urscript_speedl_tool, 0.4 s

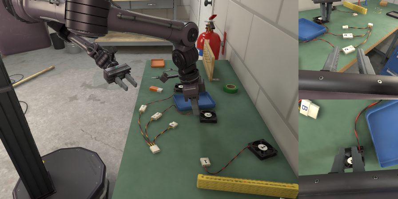R 154 454 655, 23 97 -5, 19 0 98, 13. L -93 420 793, 61 27 -75, -78 1 -63, 35. Camera 491, -2 52 85, 100 3 0

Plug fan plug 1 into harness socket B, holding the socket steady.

speedl(in_tool([-0.009, -0.052, -0.001, 0.03, 0.06, -1.31]), a=5) # right
rq_move(161) # right
speedl(in_tool([0.009, -0.022, 0.073, 0.25, -0.03, -0.34]), a=5) # left
rq_move(175) # left
